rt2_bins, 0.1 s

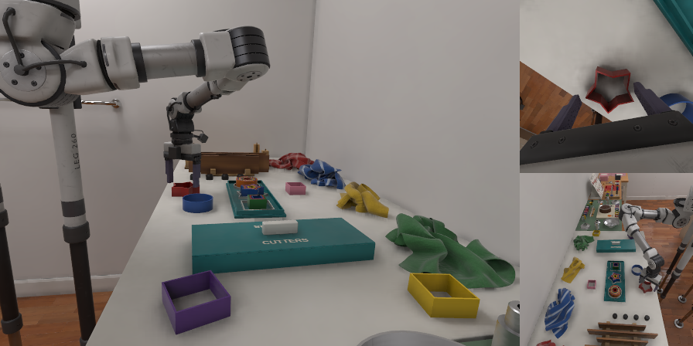R 284 408 41, 0 0 -100, 98 -21 0, 93. Base. Camera 727 -426 272, -22 95 -21, 97 23 4

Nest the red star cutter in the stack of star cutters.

0 128 128 125 128 128 128 39 128 128 128
